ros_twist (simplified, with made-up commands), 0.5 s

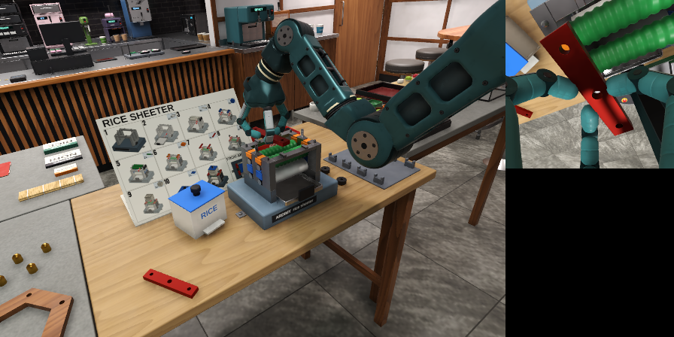R 541 -169 1006, 0 1 -100, -99 -10 -1, 28, tips 0 -21 135, 23 13 136, -17 10 136. Base. Camera 224 445 1311, 44 -75 -48, -88 -47 -7

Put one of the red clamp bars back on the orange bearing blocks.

twist: {linear: {x: -0.074, y: -0.204, z: -0.015}, angular: {x: 0.00, y: 0.00, z: -0.14}}
gripper: {position: 0.013}
thumb: {thumb_x: 0.000, thumb_y: 0.000, thumb_z: 0.000}
index: {index_x: 0.000, index_y: 0.000, index_z: 0.000}
middle: {middle_x: 0.000, middle_y: 0.000, middle_z: 0.000}
cmd_vel: {linear: {x: 0.000, y: 0.000}, angular: {z: 0.000}}
